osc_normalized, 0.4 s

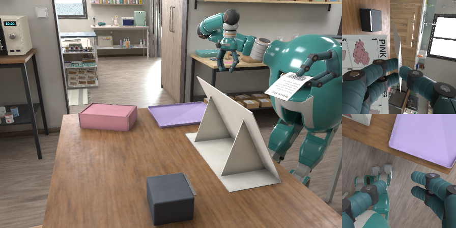R 358 -239 257, 0 1 -100, 0 -100 -1, 34, tips 0 -26 145, 12 25 147, -12 25 147. L 622 242 360, 82 -46 -34, 31 -14 94, 0, tips 0 8 145, 12 -7 146, -12 -5 146. Base. Camera 1396 587 545, -59 -71 -38, -77 64 2

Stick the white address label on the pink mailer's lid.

[0.000, 0.000, 0.000, 0.000, 0.000, 0.000, 0.46, 0.000, 0.000, 0.000, 0.000, 0.000, 0.000, 0.000, 0.000, 0.000, 0.000, 0.000, 0.000, 0.000, 0.000, 0.000, 1.00, 0.000, 0.000, 0.000, 0.000, 0.000, 0.000, 0.000, 0.000, 0.000, -0.171, -0.399, 0.136]
